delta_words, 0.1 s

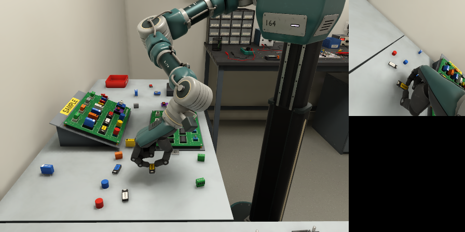R -56 419 560, 0 100 1, -100 0 -6, 4, tips 18 33 106, 19 59 108, 6 44 68, -10 40 60, -21 40 54. Base. Camera 456, 0 44 90, 100 -1 0

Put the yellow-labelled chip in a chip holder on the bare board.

R right 21 up 16 away 43 cw 1 close 4t500503498i501495498m500500498r500501498l500500498 B500500500
